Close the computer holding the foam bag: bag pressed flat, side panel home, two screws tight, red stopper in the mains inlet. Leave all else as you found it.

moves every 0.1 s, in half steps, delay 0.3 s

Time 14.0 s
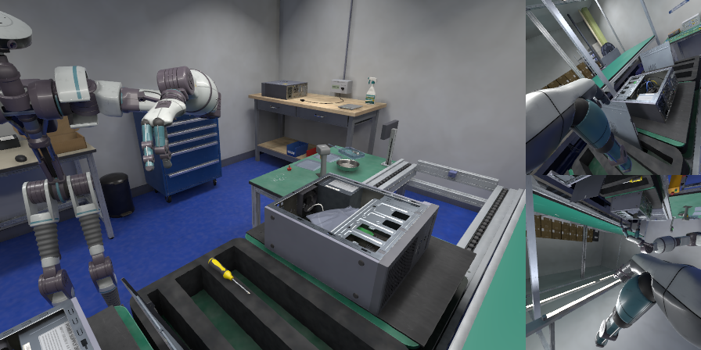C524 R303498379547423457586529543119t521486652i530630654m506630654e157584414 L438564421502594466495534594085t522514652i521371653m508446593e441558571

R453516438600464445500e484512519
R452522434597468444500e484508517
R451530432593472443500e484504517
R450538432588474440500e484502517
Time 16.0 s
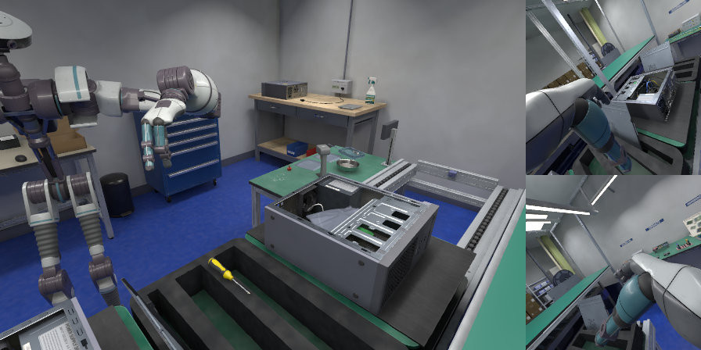C524 R250562330558534426425485435119t521486652i530630654m506630654e139582431 L438564421502594466495534594085t522514652i521371653m508446593e441558571

R462558512528524480500e497500503
R466550513525522483500e499498502
R471544514521520486500e499498502
R475536515518518489500e498498500
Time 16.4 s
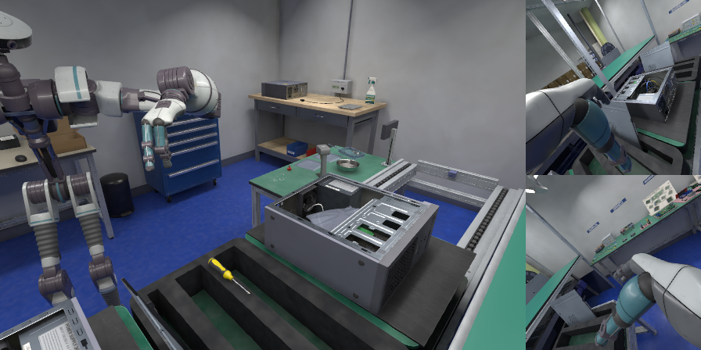C524 R240576332551540424414514451119t521486652i530630654m506630654e138581433 L438564421502594466495534594085t522514652i521371653m508446593e441558571

R479532514514516492500
R484522510511512495500
R489516507507508496500e500498500
R493510504505506497500
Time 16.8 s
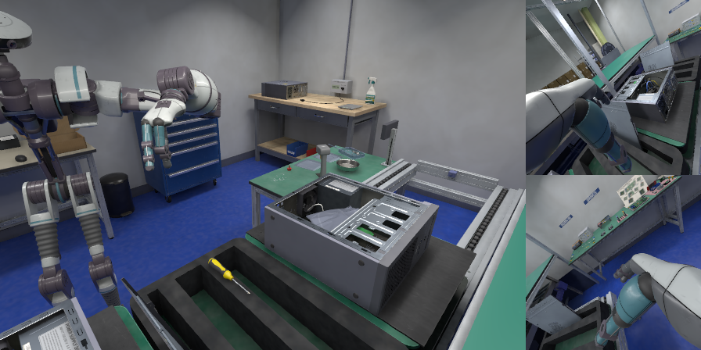C524 R234584335544545423411528465119t521486652i530630654m506630654e137581433 L438565421502594466495534594085t522514652i521371653m508446593e441558571

R496504501
hold
hold
hold
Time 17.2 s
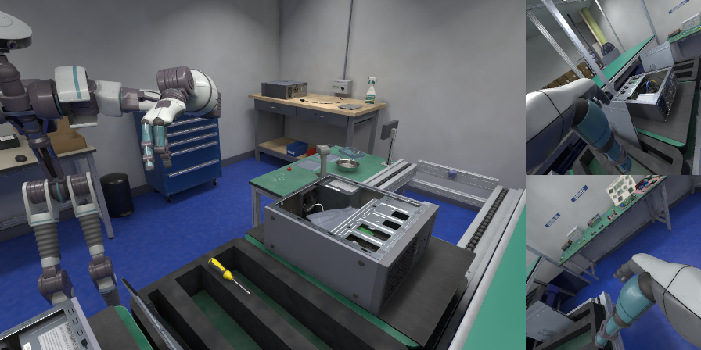C524 R233587336542547423410531470119t521486652i530630654m506630654e137581433 L438564421502594466495534594085t522514652i521371653m508446593e441558571

hold
Re502508501
Re511532503
Re520556505
Re527568508
Re531570508
